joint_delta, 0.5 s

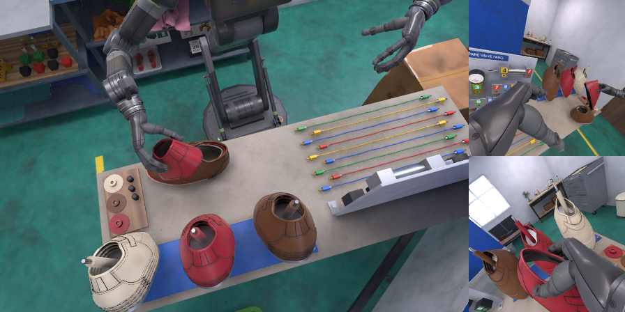R joints -10 45 27 118 61 -49 70, 461 -390 290, 59 70 -40, 74 -66 -7, 73, tips 15 3 126, 20 89 126, 4 93 126, -13 97 122, -28 96 107. L joints 32 81 -26 116 130 -45 17, 390 216 379, -19 -83 -53, -96 26 -7, 96, tips 16 12 123, 21 -102 125, 3 -106 126, -13 -107 122, -27 -102 104. Torso joints 339. Base. Camera 808 -312 993, -37 10 -92, 33 94 -2

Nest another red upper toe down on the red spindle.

R922499224454119170956482t502518500i500488500m500493499r500497500l500492503 L499500500499501500499500t500499500i500497499m500500500r500501500l499497498 B500500500
